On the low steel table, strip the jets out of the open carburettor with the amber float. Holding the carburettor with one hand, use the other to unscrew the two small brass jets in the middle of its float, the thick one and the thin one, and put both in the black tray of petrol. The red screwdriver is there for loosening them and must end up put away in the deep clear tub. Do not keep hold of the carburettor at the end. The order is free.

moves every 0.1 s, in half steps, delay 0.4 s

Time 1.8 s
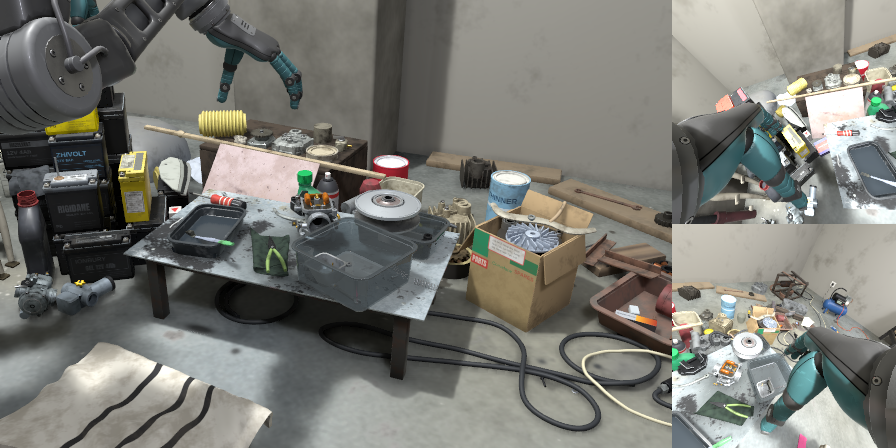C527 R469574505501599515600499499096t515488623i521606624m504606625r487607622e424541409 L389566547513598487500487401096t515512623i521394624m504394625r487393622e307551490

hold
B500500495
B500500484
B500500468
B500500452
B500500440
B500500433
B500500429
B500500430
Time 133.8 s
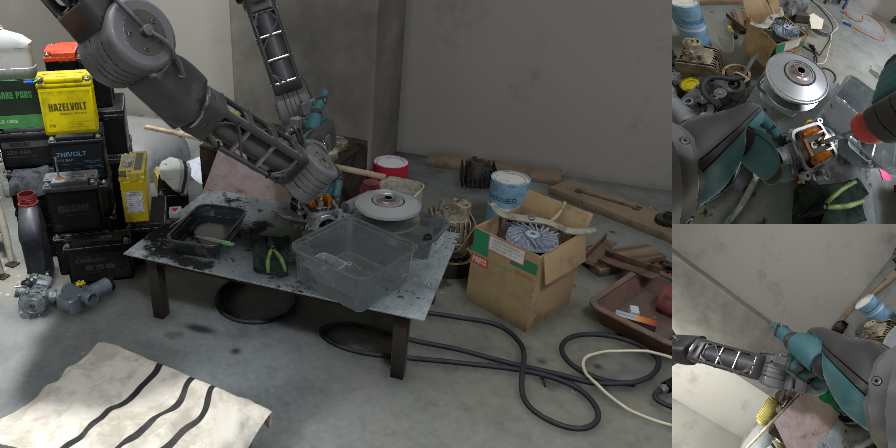C527 R481599551437498577577496563000t568594580i523543566m505543566r489538562e434542473 L492644548475566429412454488018t516477624i516433625m506455562r489457556e445525608

Lt501484497i502511498
R487508491e506490528 Lt500488498i501508499
Re505490525 Lt500496499i500503499
Lt500501500i500499500
Lt500504500i500497500
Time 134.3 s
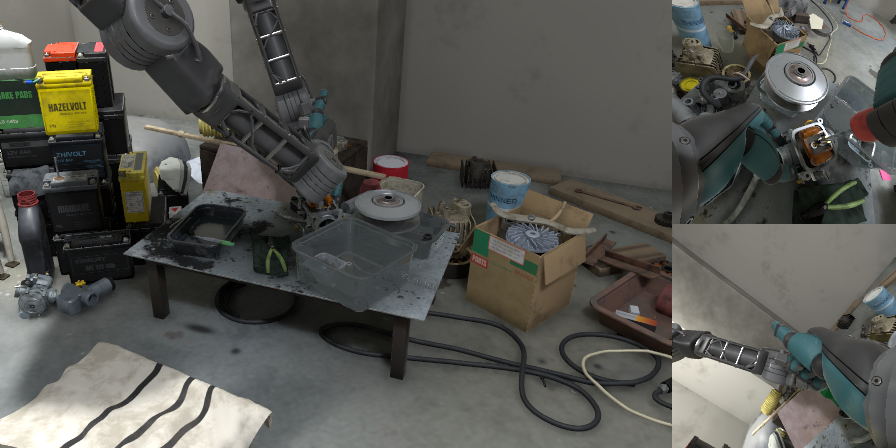C527 R481599550433499575575496566000t568594580i523543566m505543566r489538562e436541476 L492644548475566429412454489018t515477625i515433625m506455562r489457556e445525608

Lt500504500i500496500
hold
Li500499500m500500501
Li500499500m500501505r500502505
Li500498501m500501506r500501505
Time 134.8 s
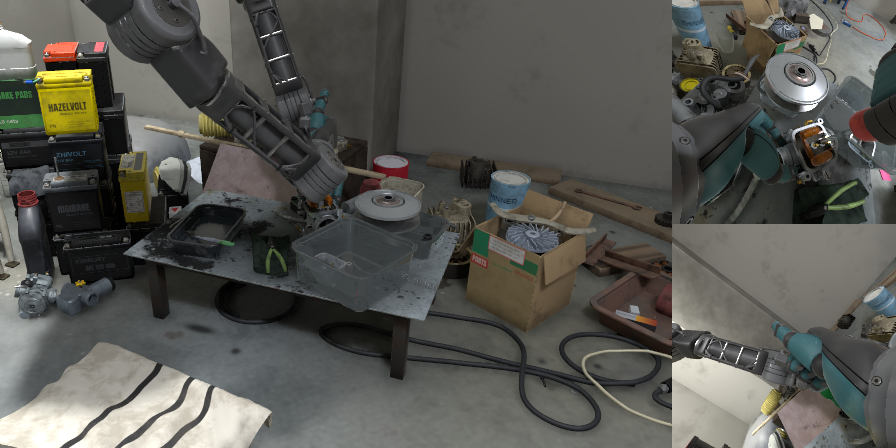C527 R481599550433499575575496566000t568594580i523543566m505543566r489538562e437539479 L492644548475566429412454489022t515479625i515430625m506455562r489457556e445525607

Lt500499500m500500506r501501505
Li500498500m500500506r501501505
Lm500501505r501501505
Lm500501504r500501504
Rr499502495
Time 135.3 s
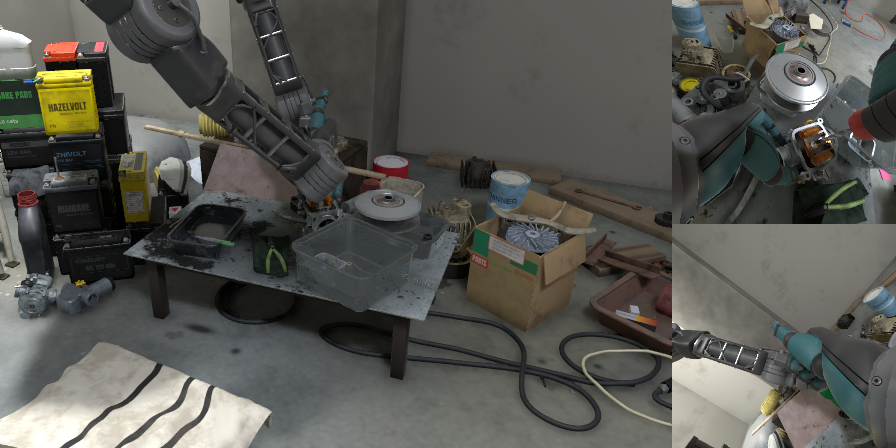C527 R481599551433499575575496566000t568594580i523543566m505543566r489538562e437539479 L492644548475566429412454489025t515482625i515427626m506456568r489458561e445525607

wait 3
L499500497
hold
hold
L498500499
R485502486e486516478
R485490486e471534437
R484478483e468534426
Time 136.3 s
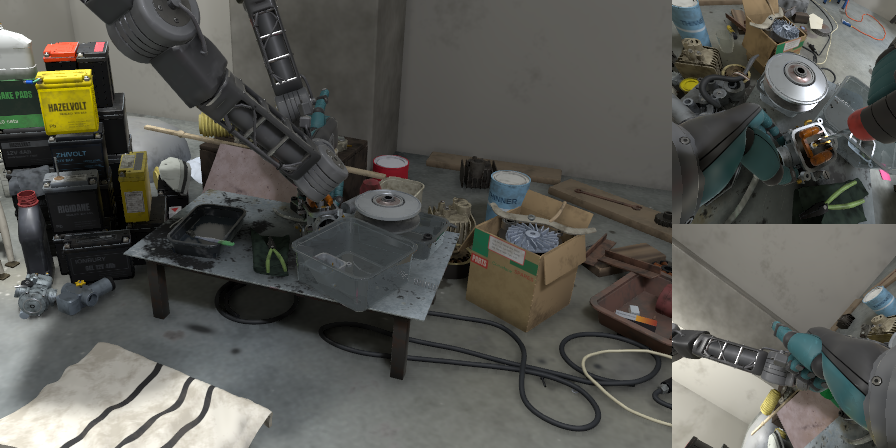C527 R481599551434499575575496566000t568594580i523543566m505543566r488538561e437539479 L492644548475566429412454489025t515481625i515426625m507457574r490460566e445525607

R489464486e477520439
R503458490
R510462489498502499500
R518478482488510496500
R519498471481518493500
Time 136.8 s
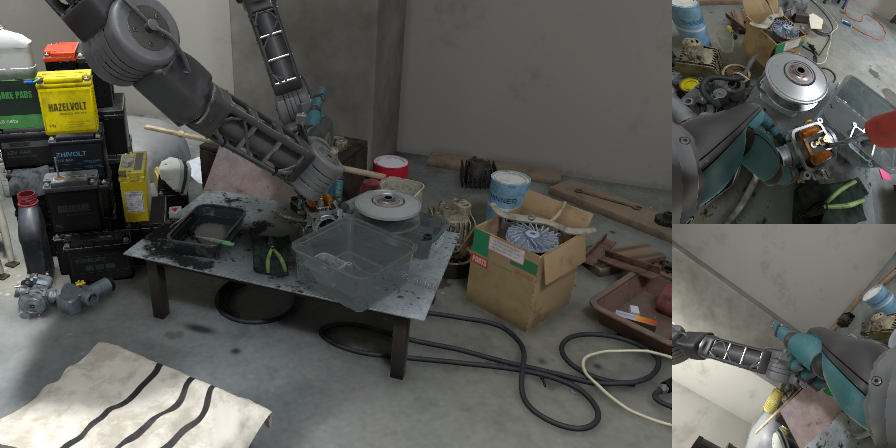C527 R479595548434497575575498566000t567594580i522542566m505543566r488537561e431545464 L491644547475566429412454489025t515481625i515426625m507457574r490460566e445525608

R523514462476522490500
R528524461472524488500
R535526461472524488500
R537526462474524489500
R537526462474524489500
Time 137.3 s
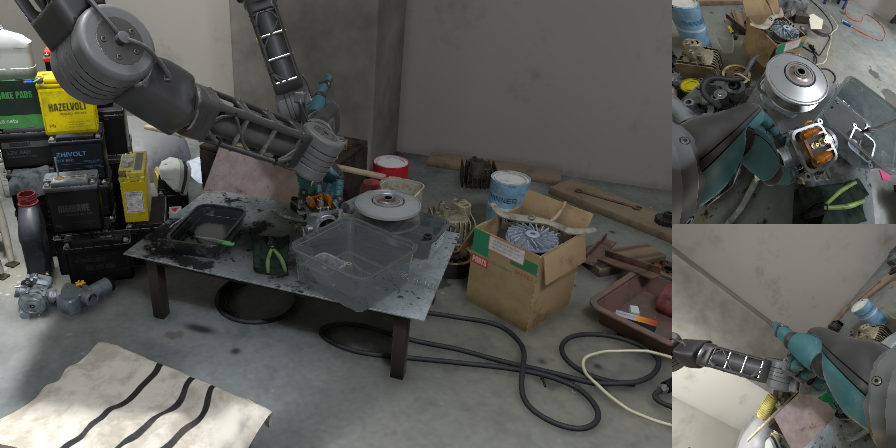C527 R484591543442509581581502558000t567594580i522542566m505543566r488537561e426546448 L492644548475566429412454489025t515481625i515426625m507457574r490460566e445525607

R534528463472524488500
R532526462472524488500e501482462
R534526463472524488500e507480463
R537526462472524488500e511478468
R535528466472524488500e520472472
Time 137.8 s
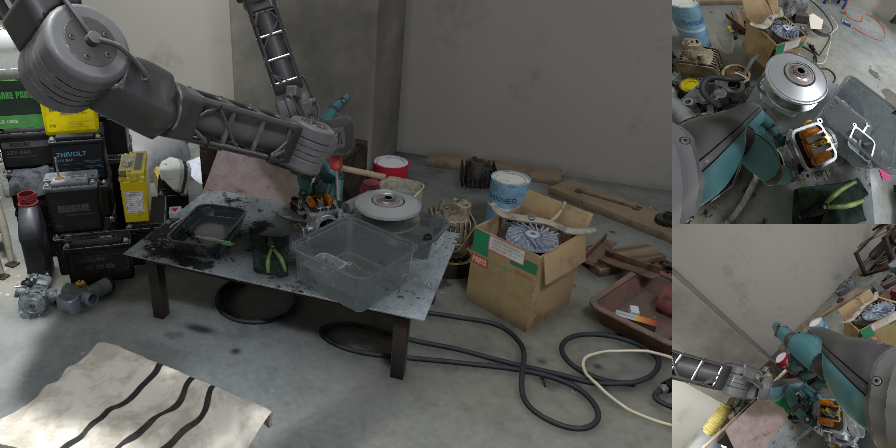C527 R494599533463535586592506538000t567594580i522542566m505543566r488537561e423543436 L492644548475566429412454489025t515481625i515426625m506457574r490460566e445525607

R533526469472524488500
R529528472474524489500
R524530474478520491500
R520538478481514493500
R514546485
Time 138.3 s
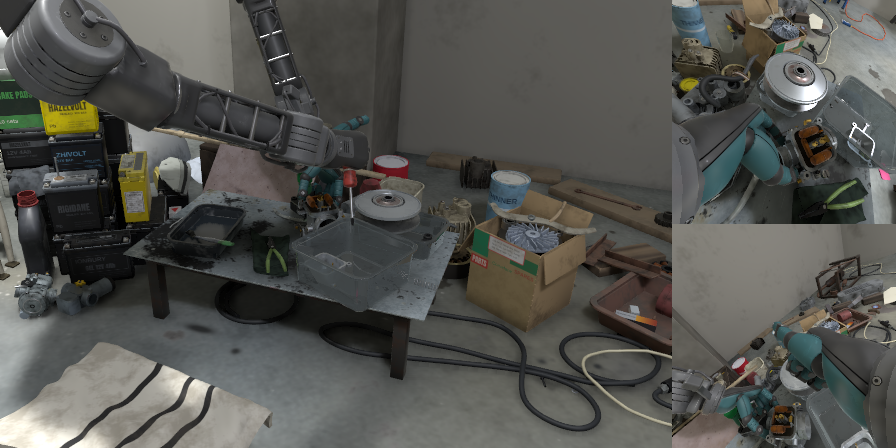C527 R504607523486559580599503515000t567594580i522542566m505543566r488537561e428536428 L492644548475566429412454489025t515481625i515426625m507457574r490460566e445525607

R510550494496502498500
R502554496
R499550497
R497534496
hold
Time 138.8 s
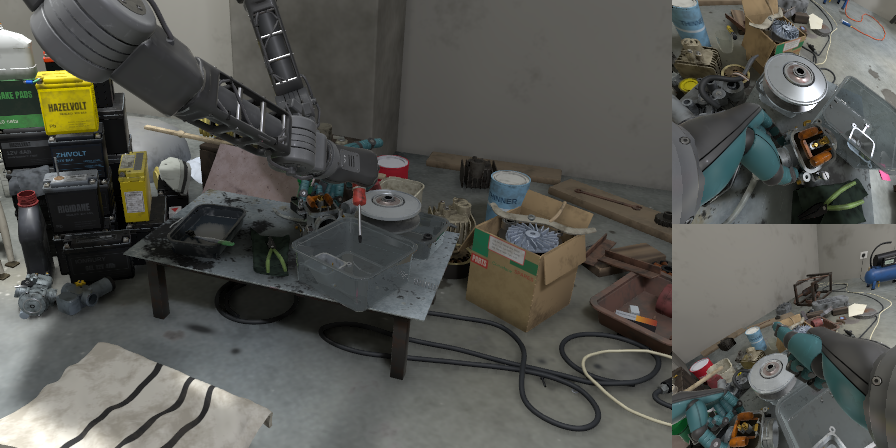C527 R509618518497569573600499505000t567594580i522542566m505543566r488537561e431536431 L492644548475566429412454489025t515481625i515426625m507457574r490460566e445525607

R508502497498502499500
R505500498
hold
hold
hold
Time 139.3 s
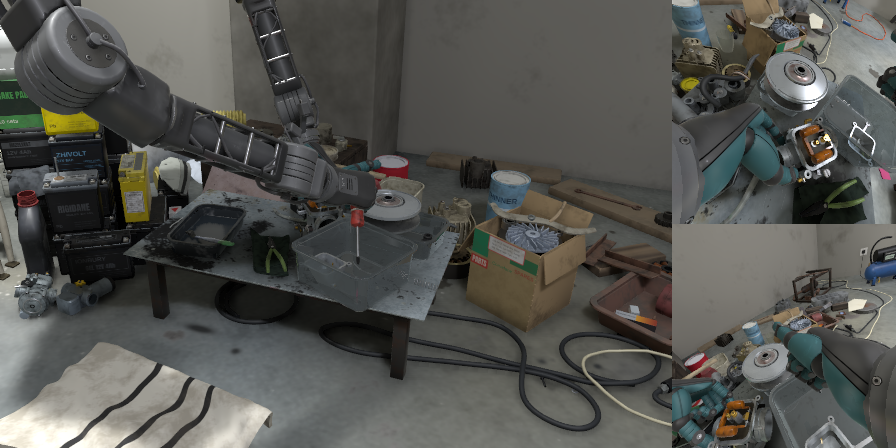C527 R509625517498569572600499504000t567594580i522542566m505543566r488537561e423544439 L492644548475566429412454489025t515481625i515426625m507457574r490460566e445525607

hold
R508516502498498499500
R514534507496498498500
R513548513495500497500
R513546511
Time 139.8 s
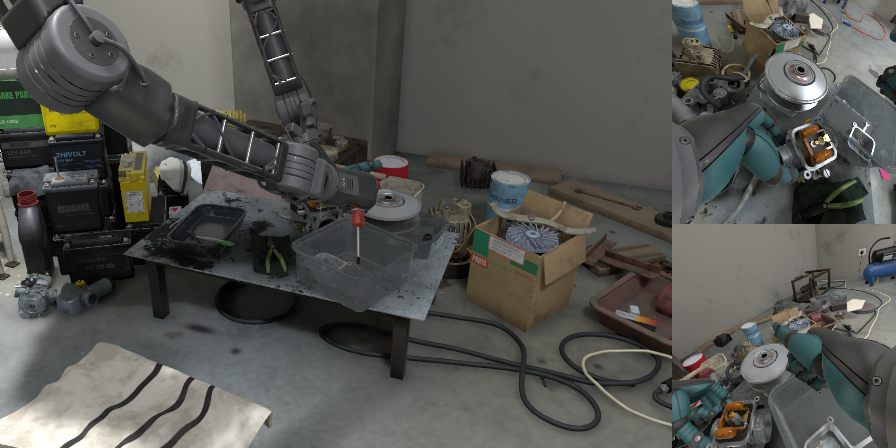C527 R509625517498569572600499504000t567594580i522542566m505543566r488537561e424544438 L492644548475566429412454489025t515481625i515426625m507457574r490460566e445525607

R509546504496500500500
R505542498
R504538497
R501532498500500500500
R498520504
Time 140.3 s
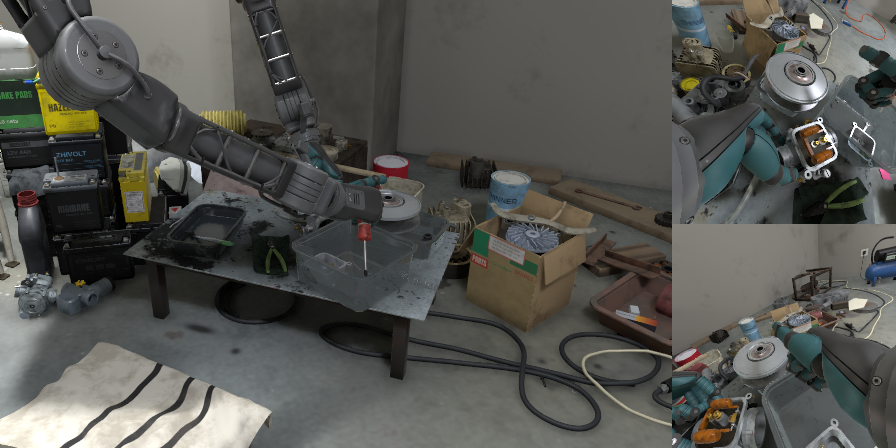C527 R512636519498571570600498505000t567594580i522542566m505543566r488537561e423549456 L492644548475566430412454489025t515481625i515426625m507457574r490460566e445525607

hold
hold
hold
hold
hold
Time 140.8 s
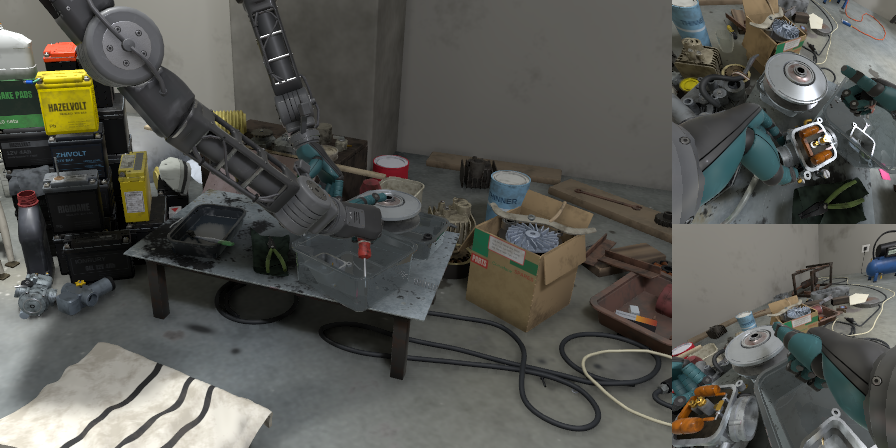C527 R512643520498571570600498505000t567594580i522542566m505543566r488537561e428547468 L492644548475566430412454489025t515481625i515426625m507457574r490460566e445525607

R502502501
R503506499
R501506498
R502504501e533476528
R497506501e532474525
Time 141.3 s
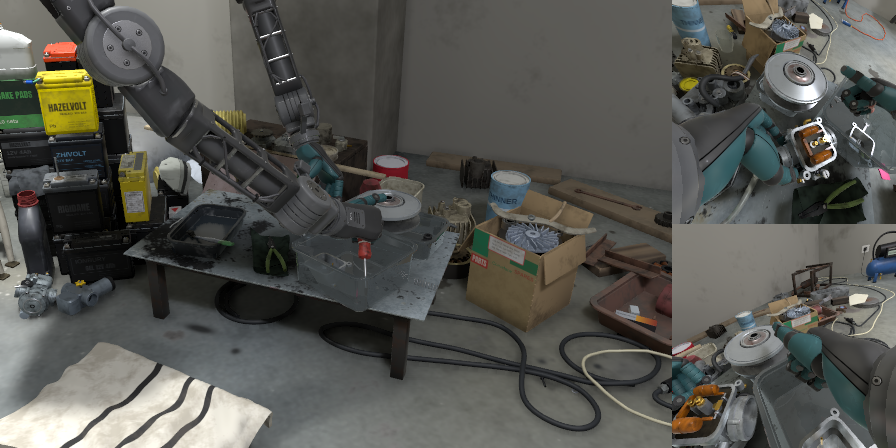C527 R512643519498571570600498505000t567594580i522542566m505543566r488537561e429547468 L492644548475566429412454489025t515481625i515426625m507457574r490460566e445525607

Re514488512
hold
hold
hold
hold
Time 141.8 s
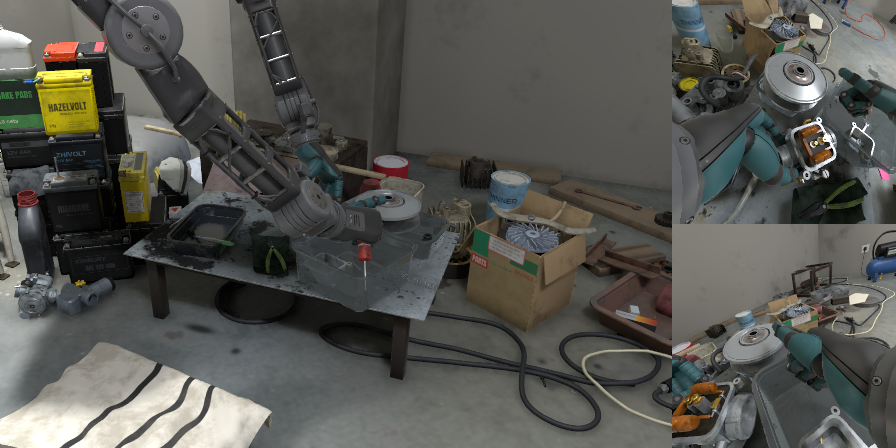C527 R512644520498571570600498505000t567594580i522542566m505543566r488537561e434542473 L492644548475566429412454489025t515481625i515426625m506457574r490460566e445525607

hold
hold
Rm500502496r500502496
Ri500503502m500502503r500503504
Ri500506511m500508517r500507514
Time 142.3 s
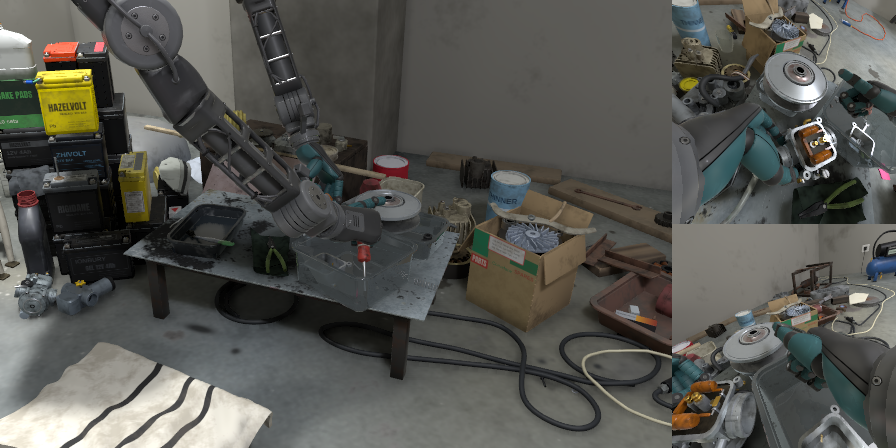C527 R512644519498571570600498505000t567594580i522542566m505543566r488537561e434542473 L492644548475566429412454489025t515481625i515426625m507457574r490460566e445525607

Ri500515520m500513523r500515523
Ri500513517m500513520r500516521
Ri500511512m500509511r500512514
Ri500509507m500507507
Ri500507505m500508505
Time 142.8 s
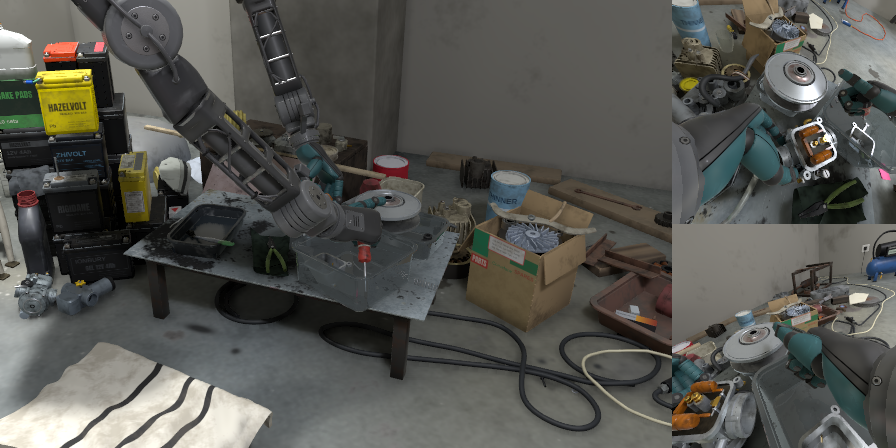C527 R512644519498571570600498505000t565595580i522548577m505549581r488544574e434542473 L492644548475566429412454489025t515481625i515426625m507457574r490460566e445525607

Rm500507504e495506497
R503496504e471524481
R500486513i500500499e450538466
R494480521r500499499
R494478521t499500500i500499499m500499499
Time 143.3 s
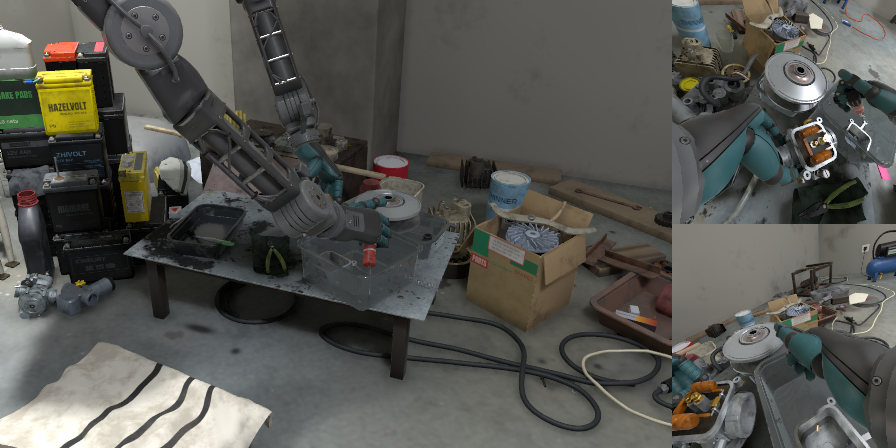C527 R512644519498571570600498505000t564596580i522563592m505563595r488556588e434543473 L492644548475566429412454489025t515481625i515426625m507457574r490460566e445525607

R499480520t497501499i500498498m500498498
R501480521t496502499r500499498
R501480521t495503499i500498498m500498498r500499498
R497482519t495503499i500498498m500498498
R497482519t495502499
